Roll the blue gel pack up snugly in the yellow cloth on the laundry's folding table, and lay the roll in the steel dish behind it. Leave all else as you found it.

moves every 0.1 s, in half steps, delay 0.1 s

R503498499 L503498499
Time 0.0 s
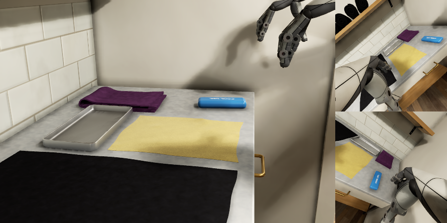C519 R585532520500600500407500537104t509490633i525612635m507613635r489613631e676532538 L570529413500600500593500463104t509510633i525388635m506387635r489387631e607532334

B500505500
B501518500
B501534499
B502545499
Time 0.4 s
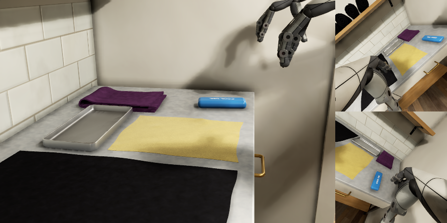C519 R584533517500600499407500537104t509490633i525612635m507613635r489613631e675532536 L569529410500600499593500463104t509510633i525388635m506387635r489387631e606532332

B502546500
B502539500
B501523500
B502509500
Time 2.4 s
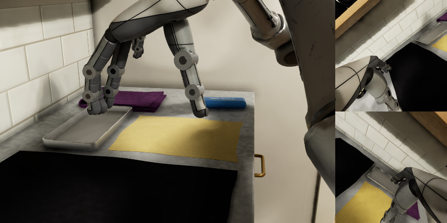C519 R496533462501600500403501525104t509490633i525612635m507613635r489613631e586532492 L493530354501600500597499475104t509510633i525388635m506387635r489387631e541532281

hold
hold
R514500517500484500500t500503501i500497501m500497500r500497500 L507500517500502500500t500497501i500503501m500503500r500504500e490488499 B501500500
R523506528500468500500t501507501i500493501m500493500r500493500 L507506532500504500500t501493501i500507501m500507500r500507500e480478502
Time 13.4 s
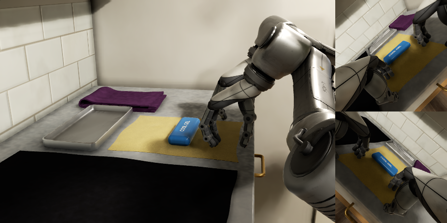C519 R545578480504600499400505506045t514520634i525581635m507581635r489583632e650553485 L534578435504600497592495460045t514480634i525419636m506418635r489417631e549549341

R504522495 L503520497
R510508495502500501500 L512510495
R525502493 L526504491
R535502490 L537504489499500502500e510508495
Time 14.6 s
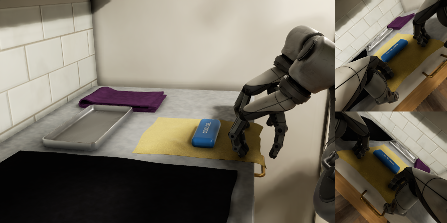C519 R560582476501600500400501506046t514520634i525581635m507583636r489583632e669552478 L550582431501600500592499460045t514480634i525419635m506418635r489417631e557555337

Ri500501500m499498500
Li500499500
Li500498500
hold
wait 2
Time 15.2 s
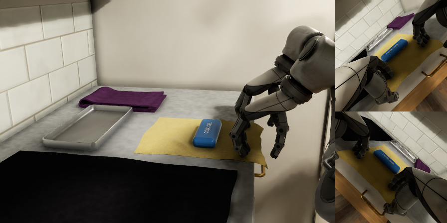C519 R560582475501600500400501505045t514520634i525582635m506582635r489583632e670552478 L550582431501600499592499460045t514480634i525419635m506418635r489417631e558555337

R511486504500502515500 L505486485506500513500
R518474508501502530500t500499500i501501500m500500501 L508474473512500527500t500501500i501497501m501500501e490500472
R520478502503500537500i500501500m501501500 L514480477514500534500i500499500m500499500e491500474
R517496493503500537500 L516496488514500534500e499500485
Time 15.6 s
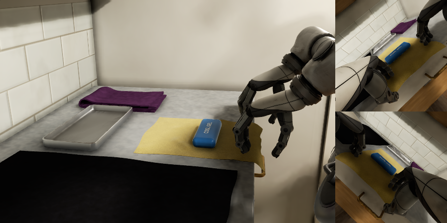C519 R562579477487599500401487506046t514520634i525582635m506581636r489583632e677551474 L550579429488599505591513460046t514480634i525417636m507418636r489417631e557555334

R514510490503500537500 L515508499514500534500
R511512491503500537500 L513512500515500532500
R511512491503500537500m500501500 L513514500515500532500
R513512492501500536500 L515514499515500532500
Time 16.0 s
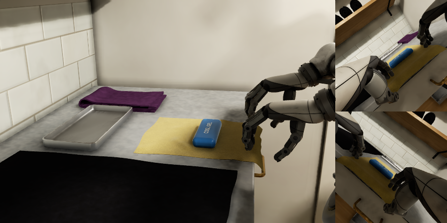C519 R563581475462592502408462505047t513519634i525583635m507582636r489583632e690549461 L552580429465592515585538463047t513481634i525417635m506417635r489417631e558556332

R514514490501500536500 L515514499514500534500
R512514489502500539500 L513512500512500533500
R511514491502500539500 L513514500513500531500e528514496
R509512492501500536500 L510514501514500530500e540520492
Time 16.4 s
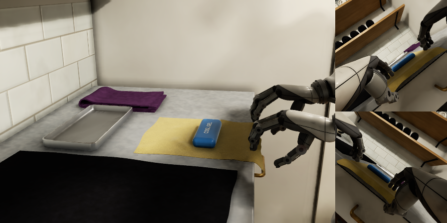C519 R565583474439579503421439504047t513519634i525583635m507583636r489583632e698546452 L554583430443579524572561468047t513481634i525417635m506417635r489417631e560557332

R497516497502500528500 L499518502513502525500e535518490
R482518503502500521500 L482518503508502519500
R464510507r500501500 L465512506505500510500
R458500508 L458500508
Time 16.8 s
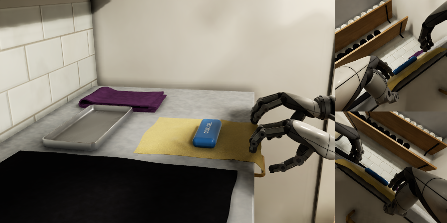C519 R563586474425566504434425504047t513519634i525583635m507583636r489583632e697546452 L552586431431566530561575473047t513481634i525417635m506417635r489417631e566560330

R469484505501500496500 L469484505499500497500
R487470502500502494500t500501500i500499500m500498500r500498500 L487470500498500493500t500499500i500501500m500502500r500502500
R499454497499502491500t501505500i500496500m500494499r500495500 L497456497497500491500t501495500i500505500m500505500r500505500
R501448498499500491500m500495500r500495500 L499450497496500492500m500505500r500505500e485492501
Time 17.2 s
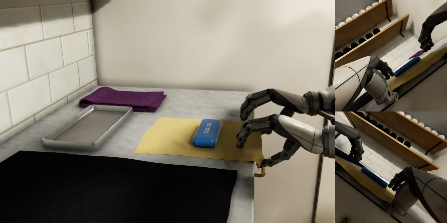C519 R557583475427568504432427504046t514520634i525582635m507582636r489582632e693549453 L546582432433569529563573473046t514480634i525418635m506419635r489418631e563559330

R495464503501500492500i500496500m500495500r500494500 L492466498496500492500t501496500i500505500m500505500r500505500
R489486507500500494500t500503500i500496500m500495500r500494500 L489486496497500495500t501497500i500505500m500505500r500505500
R487498508500500494500t500503500i500496500m500495500r500494500 L485498495497500495500t500497500m500505500r500505500
R489498507500500494500t500503500i500496500m500495500r500494500 L487500494497500495500t500497500i500505500m500505500r500505500
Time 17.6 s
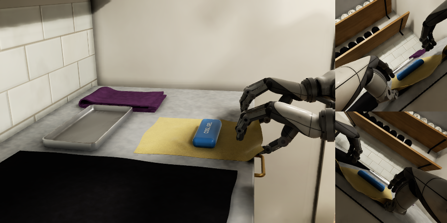C519 R555577476431572504428431505035t514525634i525577635m507574635r489574632e692550453 L545577432437573527566569471034t514475634i525425635m506425635r489425631e560557330

Rt500503500i500496500m500495500r500494500 L493498496499500496500t501497500i500505500m500505500r500505500
Rt501503500i500496500m500495500r500494500 Lt501496500i500505500m500505500r500505500
R503498499t501503500i500496500m500495500r500494500 Li500505500m500505500r500505500
Rt501504500i500496500m500495500r500494500 Lt501496500i500505500m500505500r500505500
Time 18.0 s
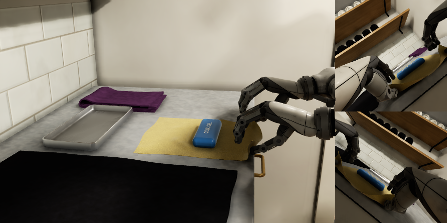C519 R554577477433574504426433505025t515528634i525572635m507568635r489567632e690550454 L543577431439575527568567470023t515471634i525431635m506432635r489432631e559557329

Ri500496500m500495500r500494500 Lt501496500i500505500m500505500r500505500
Rt501504500i500496500m500495500r500494500 Lt501496500i500505500m500505500r500505500
Rt501504500i500496500m500495500r500494500 Lt501496500i500505500m500505500r500505500
Ri500496500m500495500r500494500 Lt501496500i500505500m500505500r500505500
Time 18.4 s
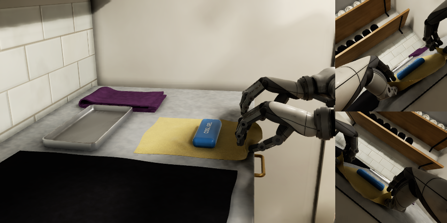C519 R554577477433574504426433505015t516532634i525567635m507562635r489559632e690550454 L543577431439575527568567470013t516466634i525437636m506438635r489438631e559557329

Rt501504500i500495500m500495500r500494500 Lt501496500i500505500m500505500r500505500
Rt501504500i500495500m500495500r500495499 Lt501496501i500505500m500505500r500505500
Ri500495500m500494500 Lt501496501i500506500m500505500r500505500
Rt501504501i500495500m500494500 Lt501495500i500506499m500506500r500505500
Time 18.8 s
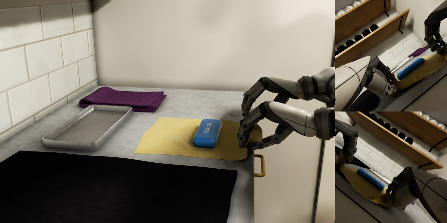C519 R554577477433574504426433505005t516537634i525561635m507556636r489552631e690550454 L543577431439575527568567470002t516462635i525443636m506444636r489444632e560557329

Rt501504501i500495500 Lt501494500i500505499
Rt501505501i500495500 Lt501492499
Rt501508499i500494499 Lt501492498m500503498
Rt502509499 Lt502485495i498508497m500505497
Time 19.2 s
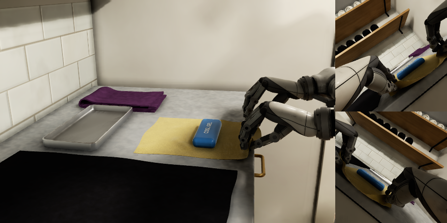C519 R554577477433574504426433505000t517539636i525556636m507553637r489552631e690550454 L543577431439575527568567470000t517460636i526446636m506447637r489448632e560557329

Rt501508498m499497498 Lt502479492i497511495m499507496
Rt502514496i498493498m499494497 Lt503478492i496512495m499508496
Rt503521493i497490496m499492496 Lt502479492
Rt503523491i497488495m499492495 Lt502479492
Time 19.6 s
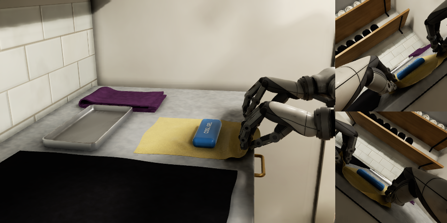C519 R554577477433574504426433505000t517542636i525553635m507553637r489552631e690550454 L543577431439575527568567470000t517459635i526446636m506447636r489448632e560557329

Rt502521492 Lt502479492
Rt502520492 Lt502479492
Rt502520493 Lt502479492
R492490499501500492500t502520493 L492492499497500495500t502479492
R472476504499500477500t502520493 L472476504492500481500t502479492
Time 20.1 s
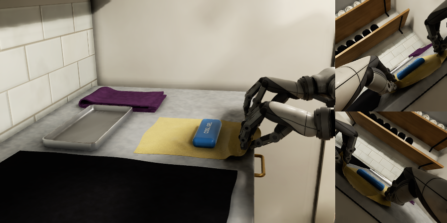C519 R554577477433574504426433505000t517544635i526551635m506550635r489552631e690550454 L543577431439575526569566470000t517458635i525446636m506447636r489448632e560557329

R458464508498500466500t502520492 L456464507487500469500t502479492e472484508
R453458510498502461500t502520492 L451458510484502464500t502479492e468480515
R451462510498502460500t502520492 L448462511484502464500t502479492e468480521
R448474511498500460500t502519493 L448472511484500465500t502479492e473480527
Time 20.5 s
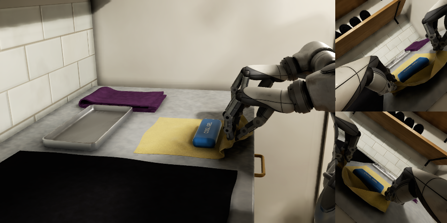C519 R546571479453588503412453506000t517545635i526551635m506550635r489552631e678555462 L534571433458589519581546464000t517458635i525446636m506447636r489449632e555554330

R446482510498500461500t502519493 L446482512484500465500t502479492e471476531
R446486510498500461500t502519493 L446484512486500466500t502480492e471474533
R444490510498500460500t502519493 L448490513486500466500t502480492e472472535
R446502510498500460500t502519493 L448504511484500465500t502480493
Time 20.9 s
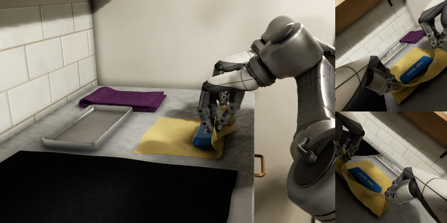C519 R535568482480598501402480507000t517545635i526551635m506550635r489552631e655556479 L524568436482598508590519460000t517458635i525446636m506447636r489449632e549550336

R448512511498500460500t502519493e382480542 L448514511484500465500t502480493
R451516510498500461500t502519493 L450518511486500466500t502480493
R456518507497500463500t502519493 L457518509486500466500t502480493e472464535
R467520504498500466500t502519493 L468520507487500469500t502480493e464460528
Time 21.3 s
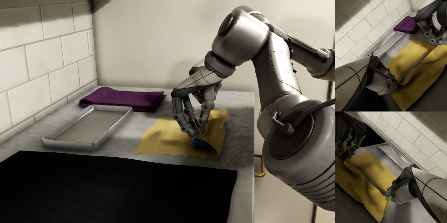C519 R525571485509600499401509507000t517545635i526551635m506550635r489552631e630552489 L514571438508600496591490459000t517458635i525446636m506447636r489449632e544544344

R478524503499500470500t502519493 L478522503490498474500t502480493e467462523
R482524503500500473500t502519493 L480524502489498475500t502480493e479468527
R485518500499500477500t502519493 L485520501492500481500t502480493
R492508498500500487500t502519493 L494510500495500488500t502480493
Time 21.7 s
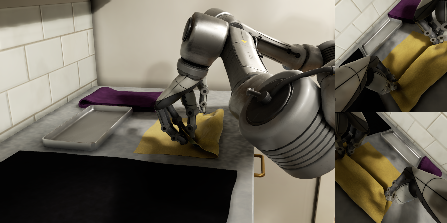C519 R521577486531595497405531507000t517545635i526551635m506550635r489552631e614547492 L509577439529595487587468462000t517458635i525445636m506447637r489449632e538536349

Rt502519493 Lt502480493
Rt502519493 Lt502480493
Rt502519493 L503496497501500503500t502480493
Rt502519493 L501498496t502480493
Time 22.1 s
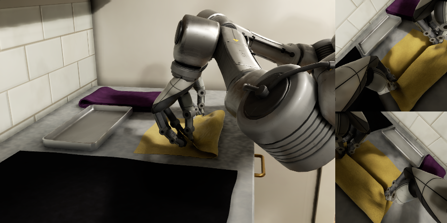C519 R521577486534594497406534506000t517545635i526551635m506550635r489552631e611546492 L509577439532594486586465462000t517458635i525445636m506447637r489449632e537535351

Rt502519493 Lt502480493
Rt501516494i497495498m500499499r500503501 L499500497t502484494i497510496m500504497r500497501
R496496499t498497499i500510502m501515502r500512502 L496498499t499502498i500492501m501488500r499486502
R494496500t495472500i501531503m501534502r500530502 L496496501t495526500i502468502m500471501r500467502
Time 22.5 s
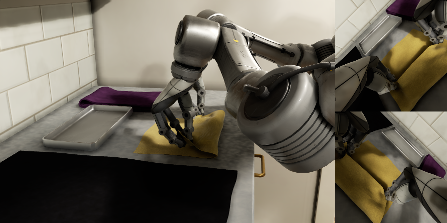C519 R520577486534594497406534506000t518545635i525552635m506552635r489553631e611546492 L509577439531594486586466462000t517457635i525445636m507446637r489447632e537535351

Rt495467500i501537501m500535501r500540500 L496494499t494536500i500466500m500463500r500466500
R498494499t495468499i500532498m500529499r500529498 L498494499t495531499i499476498m499473498r501478498
R498492499501500503500t498484498i498518497r500514498 L499492497501500503500i498486498m500486498r500489498
R498484499501500511500t499493499r500504499 L499484497503500509500t499505499i499493499m500495499r500492499
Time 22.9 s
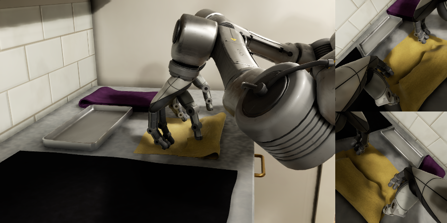C519 R519577486534594497406534506064t512511635i526590636m506591636r489593632e610546492 L507577440531594486586466462064t512490634i525411636m507409636r489412632e537534352

R498470499502500521500 L497472497508500519500t500501500r500494499
R501456498503500530500 L499458497514500528500
R503450497503500537500 L501450496515500532500
R509454486502502534500 L506454487512502529500t501495500i500502500m500503500r500503500
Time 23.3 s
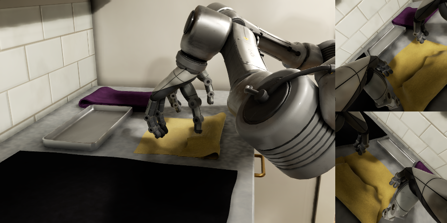C519 R518570487517598499402517507072t511507634i525595635m507595636r489595631e614547492 L506570440516598493590482460071t511493634i525406636m507406635r489405631e537536348

R517470461502506526500 L510472468507504517500t501494500i500504500m500505500r500505500
R522486438503510518500 L513486445504504508500i500504500m500505500r500505500e493512443
R525498420502512513500 L517490426503504503500t500499500i500499500m500501500e475496421
R528504412502512513500 L522488412501504503500t500494500i500502500m500501500e475492412
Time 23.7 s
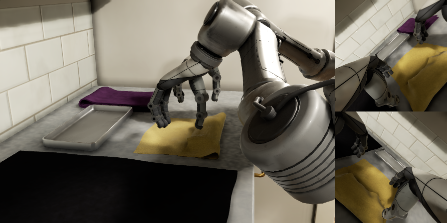C519 R520565478499600500401499512072t511507634i525595635m507595636r489595631e623552487 L508565433504600498590495457061t512488634i525409636m507410635r489410631e536538339

R528508412501512515500 L523486409499504502500t500499500i500501500e490502413
R527516422501512515500 L524486411499506502500t500499500i500501500e503508417
R521524442503512516500 L523488413501506503500t500502500i500502500e508508416
R514524462503508511500 L522490419501504503500e508504421
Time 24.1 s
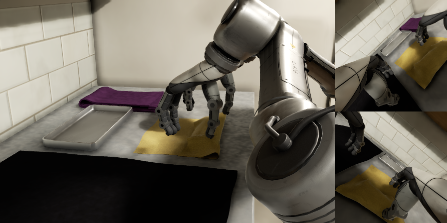C519 R525568461488599502403488521072t511507634i525595635m507595636r489595631e630560473 L512562414502600499589498454059t513486634i525410636m507411635r489410631e534539321

R508514482 L518492430499504502500
L511494451499504502500t500501500
R500500500500500500500 L505496477
hold
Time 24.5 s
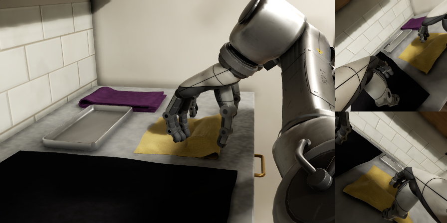C519 R526570458485599504404484523072t511507634i525595635m507595636r489595631e635563467 L515561402500600500587501451059t513487634i525412636m507411635r489410631e536539306

hold
hold
hold
R504520499501500504500
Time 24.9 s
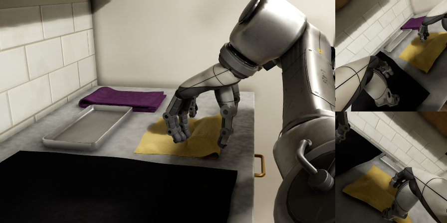C519 R526570458485599504404484523072t511507634i525595635m507595636r489595631e635563467 L515561402500600500587500451059t512487634i525412636m507411635r489410631e536539305

R506540500502500507500t500503500i500498500m500498500r500498500
R504542499502500507500t501506500i500494500m500495500r500495500
R503530499502500507500t501509500i500491500m500492499r500492500
R501518498t502510500i500490500m500490499r500490500
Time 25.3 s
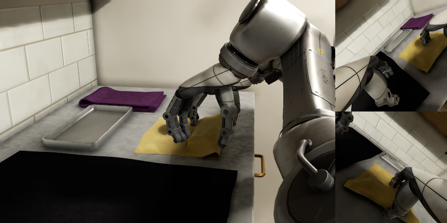C519 R526577458481598505405480523064t512511634i524591635m507592636r489592631e640564465 L515561402500600500587500451059t512487634i525412636m507411635r489410631e536539305

R500506500t501504500i500495500m500495500r500495500
R500502500t500503500i500495500m500495500r500495500
Rt500501500i500499500m500500501r500496500
Rt500507500i500496500m500498500r500496500
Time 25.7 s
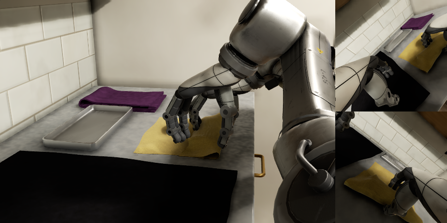C519 R526579458479598505405479523052t513517634i525585635m507585635r489583631e642564464 L515561402500600500587500451059t512487634i525412636m507411635r489410631e536539306

R502502501499500497500t501513498i500492499m500496499r500497500
R496500501497500484500t501515498i500491499m500495499r500497500
R491496503493500470500t501514498i499490499m500494499
R487494502491500463500t501514498
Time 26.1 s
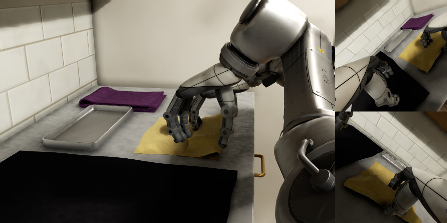C519 R525579459486599503404485523050t513519634i525585635m507585635r489582632e639564465 L516561402500600500587500452059t512487634i525412636m507411635r489410631e536539306

R487494502491500462500t501515498r500496500
R487494502492500460500t501515498
R487496502490500459500t501516497
R487496502489500461500t501515498m500495499
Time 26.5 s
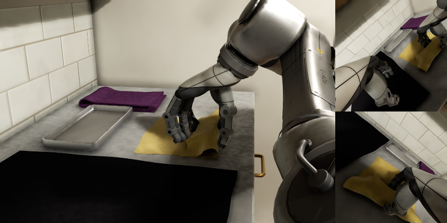C519 R523577459513599497404513524049t513518634i525584635m507584635r489581632e622561469 L515561402500600500587500452059t512487634i525412636m507411635r489410631e536539306

R489496503491500462500t501515498
R489498503491500462500t501515498i500491499
R487498502491500462500t501514498e422470507
R485498501491500463500t501511498i500493499e427462519
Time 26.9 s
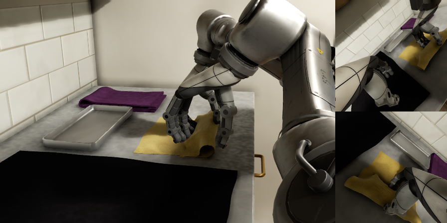C519 R521576460539591490411541522048t513519634i525583635m507583635r489580632e605557470 L515561402500600500587500452059t512487634i525412636m507411635r489410631e536539306

R484498503491498463500t501511499r500496499e432450537
R487496502491498463500t501510499i500495500e436434557
R486496504493500464500t500507499r500498500e438424564
R486494506492502466500t499493501i500505501m500503501r500506500e436424551
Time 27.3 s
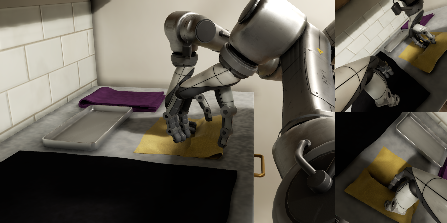C519 R519576460563576485426565517034t515528633i525577635m507579634r489576631e590547478 L515561402500600500587500452059t512487634i525412636m507411635r489410631e536539306

R486494504491502468500m500503501r500506500e439432533
R491494501e464458516
hold
hold
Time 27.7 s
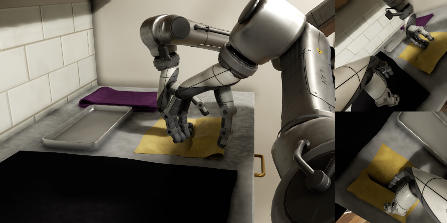C519 R517575461576562482439578515045t514521634i525582636m507582635r489582631e580534486 L515561402500600500587500451059t512487634i525412636m507411635r489410631e536539306

R505482497503500516500i500499500m500499500r500499500e514488528
R506470495507500530500t499497500i500503500m500503500r500503500e531476554
R512466495509500538500t499493500i500506500m500506500r500506500e544472566
R519470493508500540500t499491500i500510500m500510500r500510500e550472566
